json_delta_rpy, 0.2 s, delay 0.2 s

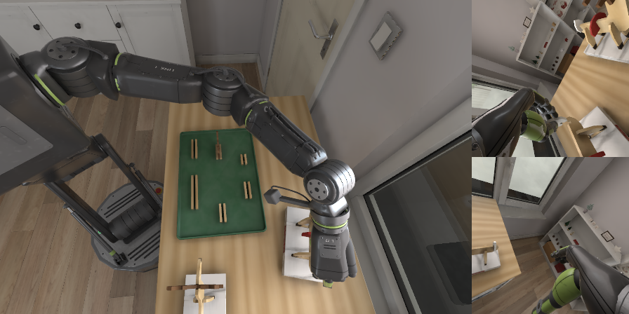R 577 -115 320, 0 0 -100, 100 0 0, 96, tips 15 -12 123, 21 106 124, 4 106 125, -13 107 122, -28 104 102. L 677 386 192, 30 20 -93, -64 77 -4, 2, tips 15 -38 124, 24 -54 126, 6 -54 125, -10 -42 56, -22 -42 51. Base. Camera 561 214 720, -35 33 -88, 65 76 3

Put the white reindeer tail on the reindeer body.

{"left": {"position": {"x": 1.1, "y": 0.4, "z": -5.4}, "rotation": {"roll": 0.3, "pitch": 0.9, "yaw": -0.3}, "grip": 0.00}}
